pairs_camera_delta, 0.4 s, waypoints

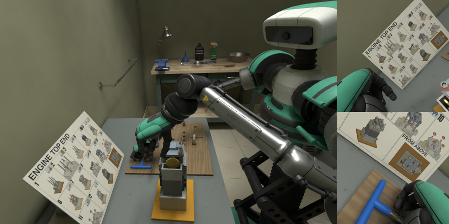R -125 245 957, 4 89 45, -100 1 8, 14, tips 17 26 106, 17 68 107, 6 44 75, -10 40 66, -21 39 60. L -35 110 525, 5 90 44, 97 5 -22, 13, tips 15 -27 125, 15 -66 126, 6 -43 74, -10 -40 66, -22 -39 59. Base. Camera 646, -4 -90 -44

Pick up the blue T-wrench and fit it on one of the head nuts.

R: position x=+0 y=+0 z=+0 rotation rx=+0.0 ry=+0.0 rz=+0.1 grip=-7 thumb thumb_x=+1 thumb_y=+5 thumb_z=+0 index index_x=+1 index_y=-5 index_z=+0 middle middle_x=+0 middle_y=+0 middle_z=+0 ring ring_x=+0 ring_y=+0 ring_z=+0 little little_x=+0 little_y=+0 little_z=+0 | L: position x=+0 y=+0 z=+0 thumb thumb_x=+0 thumb_y=+0 thumb_z=+0 index index_x=+0 index_y=+1 index_z=+0 middle middle_x=+0 middle_y=+0 middle_z=+0 ring ring_x=+0 ring_y=+0 ring_z=+0 little little_x=+1 little_y=+0 little_z=+0
